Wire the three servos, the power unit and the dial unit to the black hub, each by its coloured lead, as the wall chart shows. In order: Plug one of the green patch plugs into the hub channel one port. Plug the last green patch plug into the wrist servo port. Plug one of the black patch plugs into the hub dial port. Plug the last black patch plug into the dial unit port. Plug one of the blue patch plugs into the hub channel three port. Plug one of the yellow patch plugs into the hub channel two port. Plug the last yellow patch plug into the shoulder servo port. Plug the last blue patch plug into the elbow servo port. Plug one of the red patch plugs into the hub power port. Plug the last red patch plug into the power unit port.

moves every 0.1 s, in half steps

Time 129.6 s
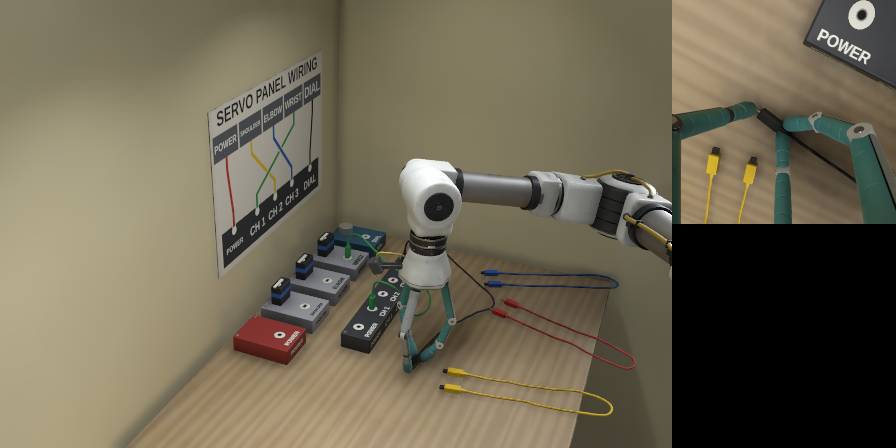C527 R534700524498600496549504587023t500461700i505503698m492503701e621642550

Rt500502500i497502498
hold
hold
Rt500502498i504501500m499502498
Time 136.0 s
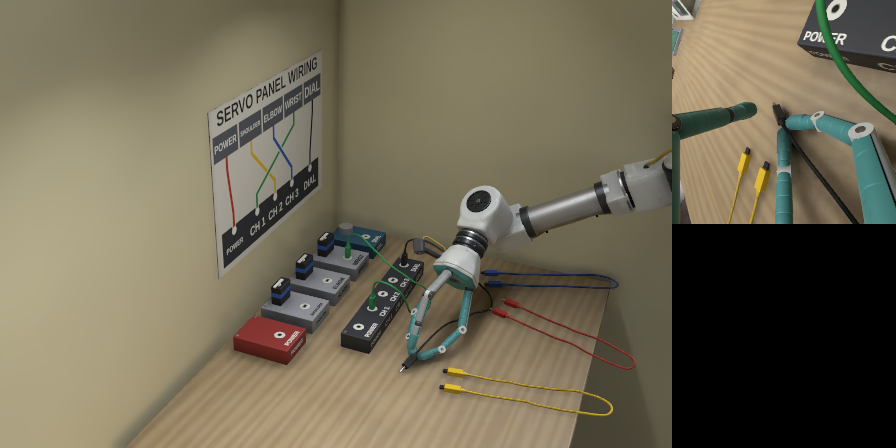C527 R534699524453559434534581548023t500462699i508505700m494503700e651627549

R502498499495502504500
R502498496
hold
Rt500505500i498499500
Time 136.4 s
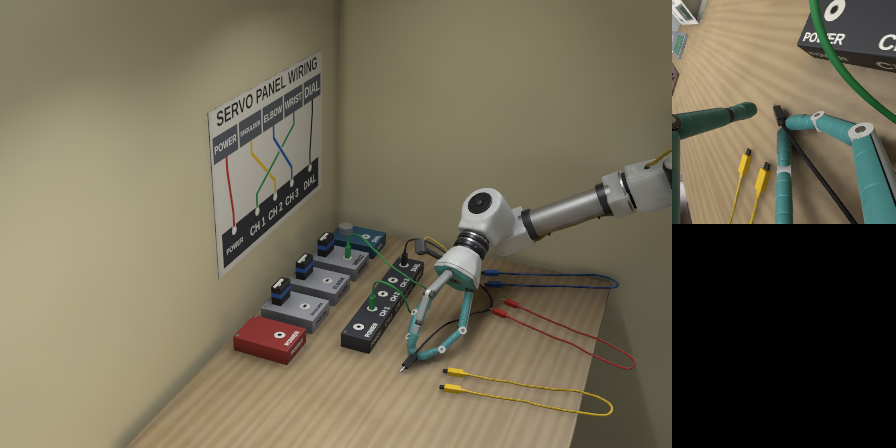C527 R534699524452558433534582547023t500462699i508504700m494503700e651626549

Rt500506502
Rt500506501
Rt500508501
Rt500509500
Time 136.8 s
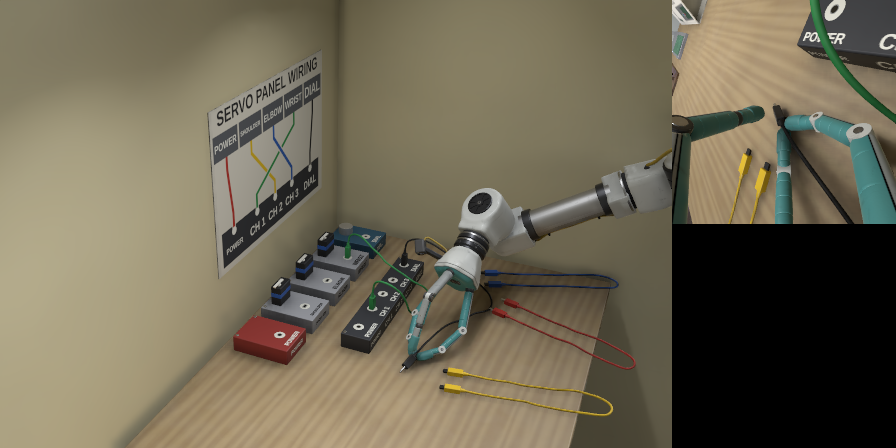C527 R534699524453558433534582547016t500472701i507504700m494503700e651626549

Rt500509500
Rt500510499
Rt500510499
Rt500507499
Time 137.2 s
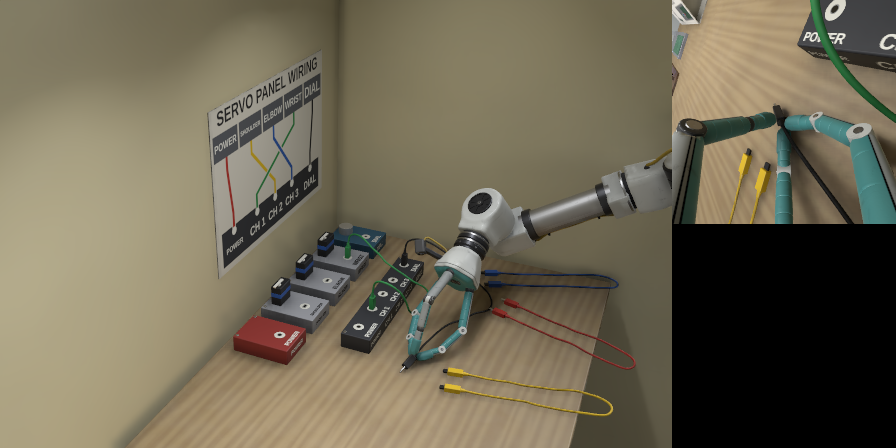C527 R534699524453558433534582547007t500485700i507504700m494503700e651626549

hold
hold
hold
Rt500508499i496498498m503498498
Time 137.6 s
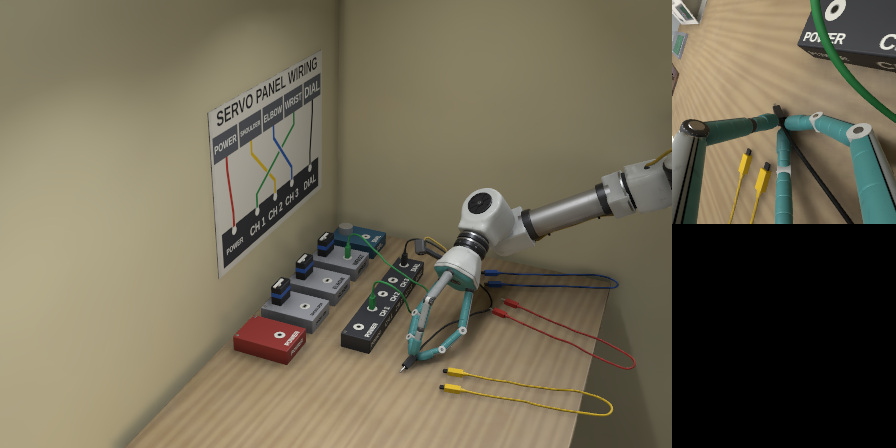C527 R534699524453558433534582547006t500487700i507504700m494503700e651626549

hold
Rt500508499i495497497m504498498
Rt500509498i493495496m506497496
Rt500509498i492493496m507496496
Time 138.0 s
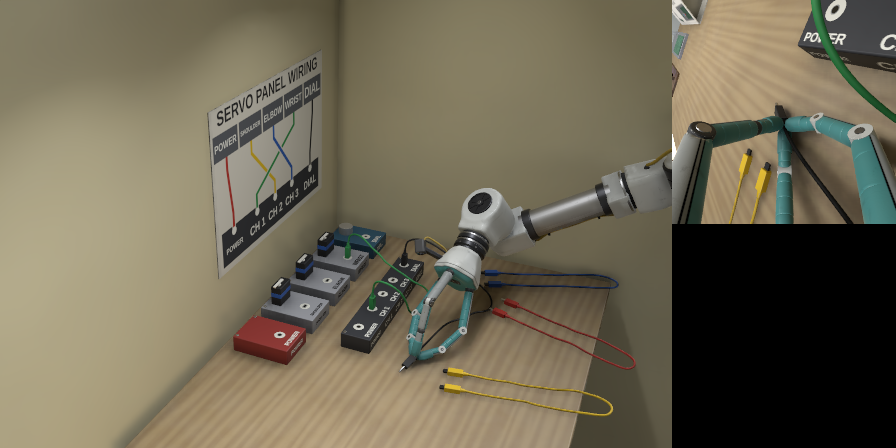C527 R534699524453557433534582547002t500492700i506505699m495504699e651626549

Rt500510497i490491495m508494496
Rt500511496i490490495m510492495
Rt500513495i491489495m510491495
Ri491488495
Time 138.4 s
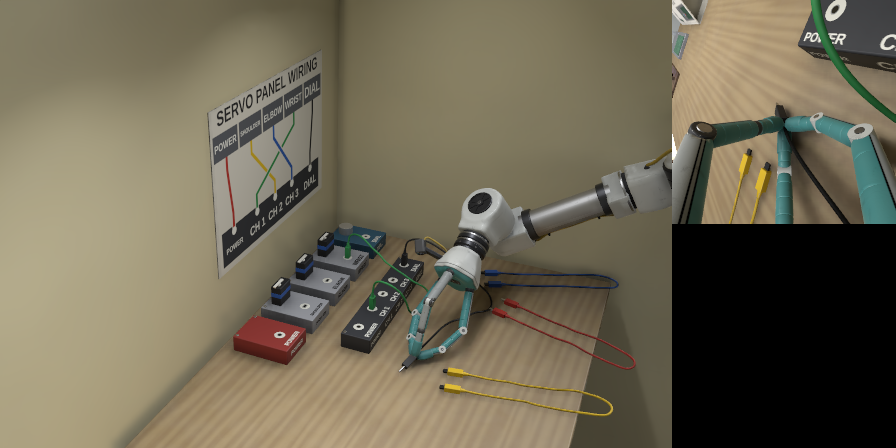C527 R534699524453557433534582547001t500493700i506504699m495504699e651626549

hold
hold
R504458502506512491500
R506418505511522482500
R510380510517532473500e543436484
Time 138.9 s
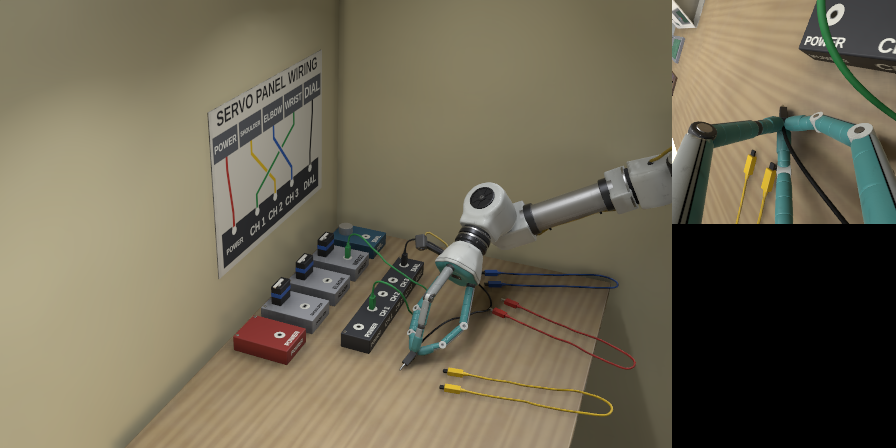C527 R535695525452561437539580546001t500493700i506504699m495503699e654623548

R513370511519536469500e537440483
R517376523521538465500
R523384538523542463500
R533404562523544461500
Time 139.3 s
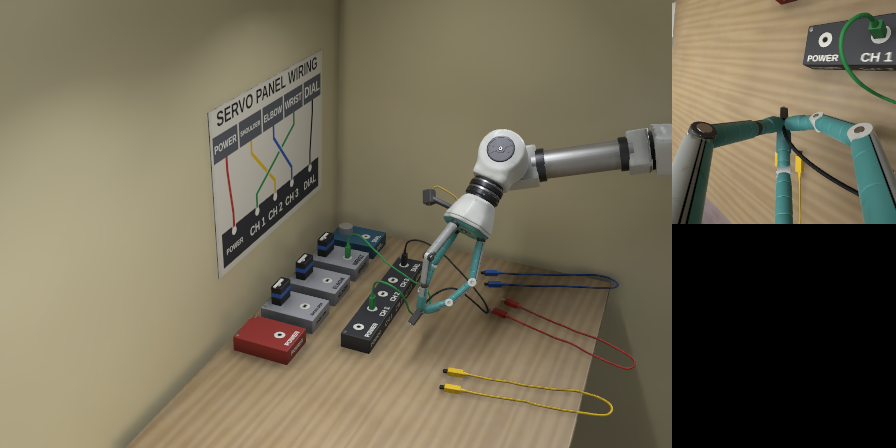C527 R537676530453576454562565544001t500493700i506504699m495503698e659613545

R543426580523546461500
R548448596524548458500
R551462604524548458500e485430483
R552468608524548458500
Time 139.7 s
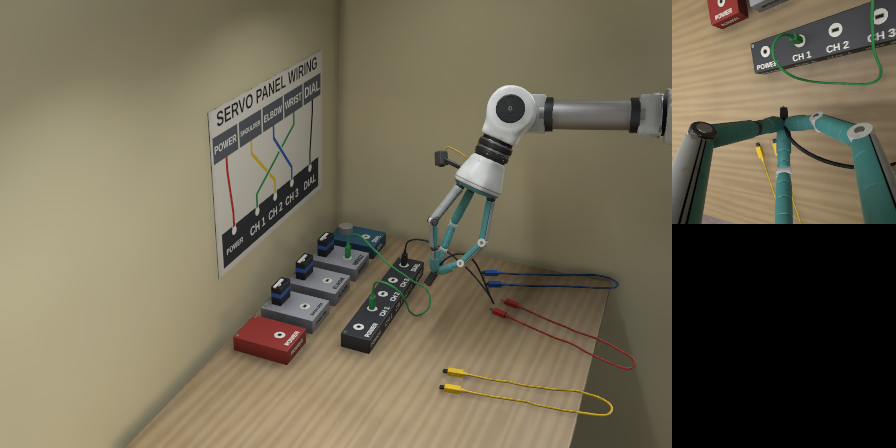C527 R545668546463590476584543532001t500493700i507504699m495503698e660602542

R553472610525546460500
R553472610527546458500
R551474611527546458500
R551474611527546458500
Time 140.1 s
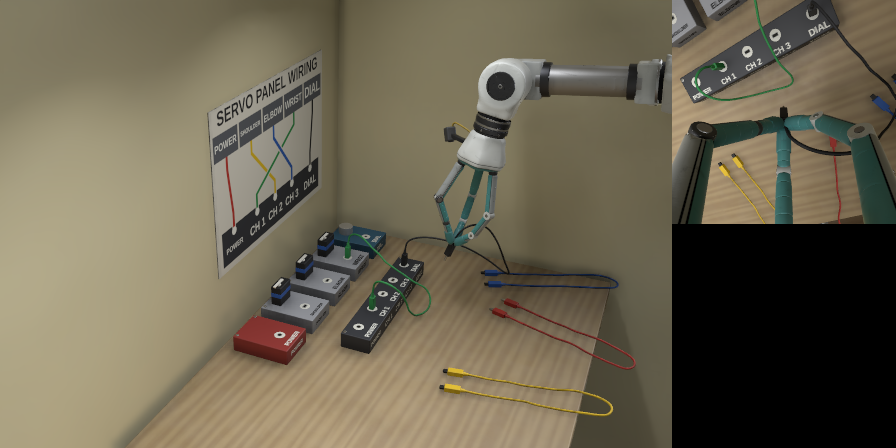C527 R555664565481598496597519512001t500493700i507503699m495503698e653588538

R547476609523544461500
R535482578519532471500
hold
R509494513
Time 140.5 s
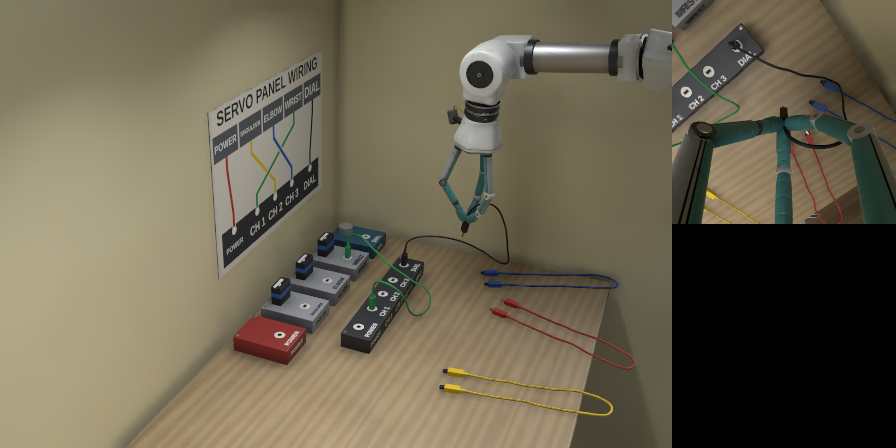C527 R562662581500600508600501493001t500493700i507503699m495503698e644580536

hold
hold
hold
hold
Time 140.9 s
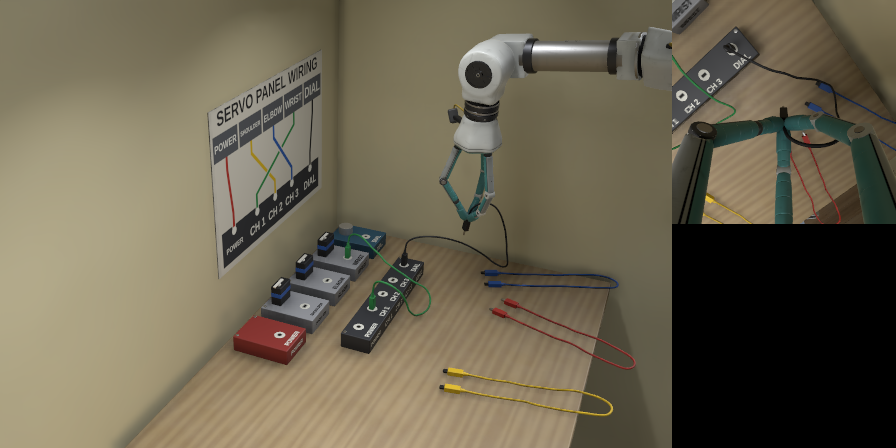C527 R562662581500600509600500493001t500493700i507503699m495503698e643579535

hold
hold
hold
hold
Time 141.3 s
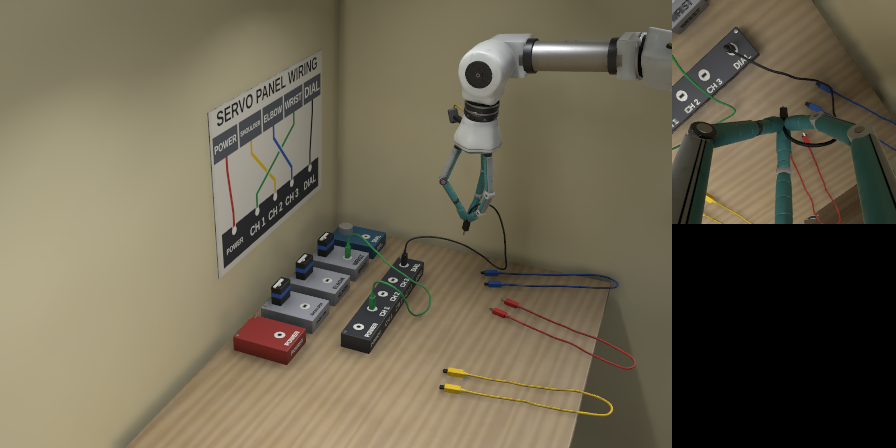C527 R562662581500600510600500493001t500493700i507503699m495503698e643579535

hold
hold
B505497500
B516489500
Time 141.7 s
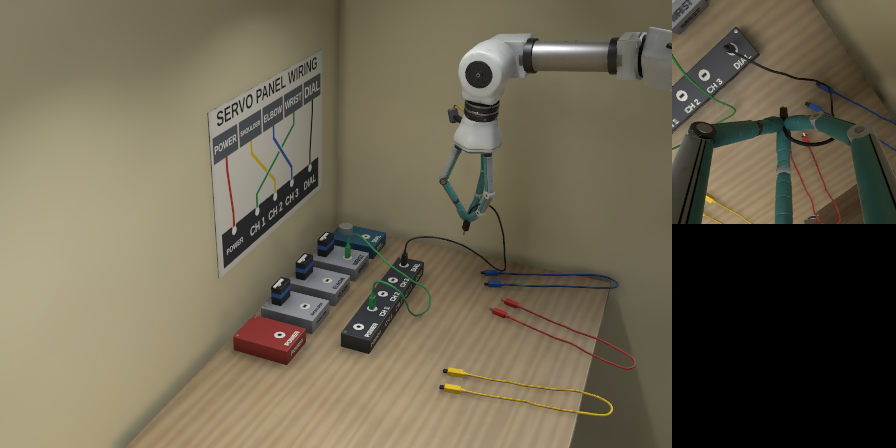C527 R562662581500600510600500493001t500493700i507503699m495503698e643579536

B530479500
B539472500
B543470500
B540473499
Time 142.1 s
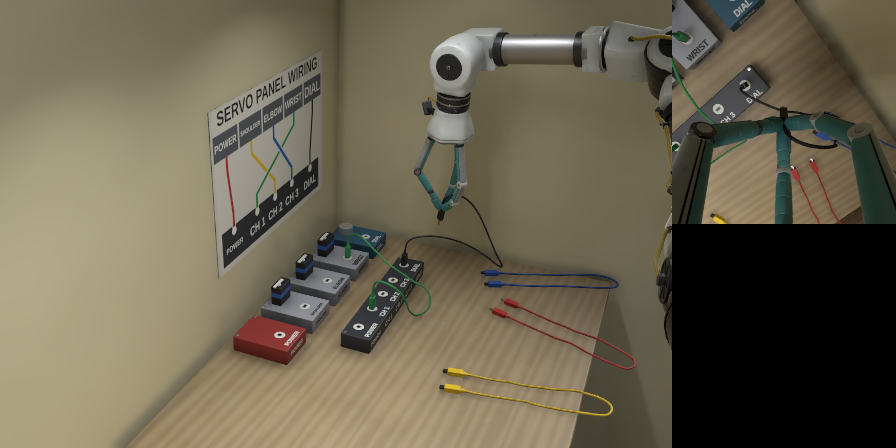C527 R550662595500600509600500493001t500493700i507503699m495503698e631580549

B531480499
B516490500
hold
hold
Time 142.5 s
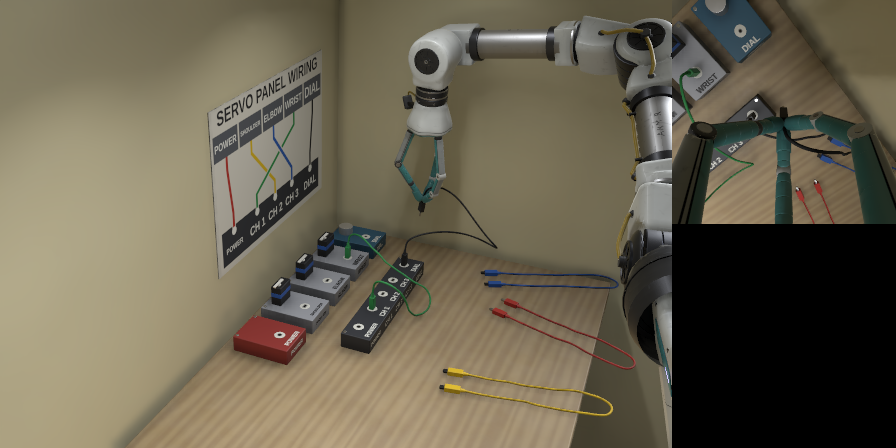C527 R543662603500600509600500493001t500493700i507503699m495503698e625579556

hold
hold
hold
hold
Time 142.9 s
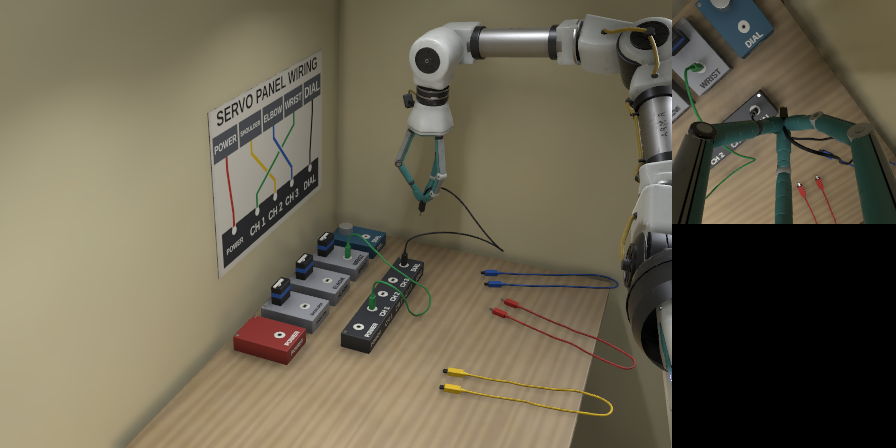C527 R543662601500600510600500493001t500493700i507503699m495503698e625579556

hold
hold
hold
hold
